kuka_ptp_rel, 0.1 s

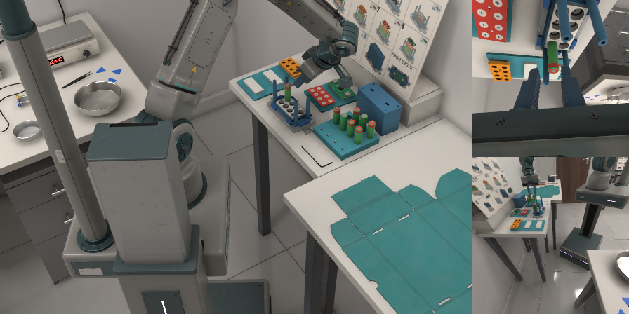R joints 33 41 -28 104 58 66 39, 443 -325 922, 38 40 -83, -73 69 0, 25. Torso joints 524. Base. Camera -835 -232 1899, 71 6 -70, 2 -100 -6

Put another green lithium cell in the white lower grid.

PTP_REL {A1 -0.30, A2 0.45, A3 -0.67, A4 -1.53, A5 -2.74, A6 0.34, A7 -0.89}
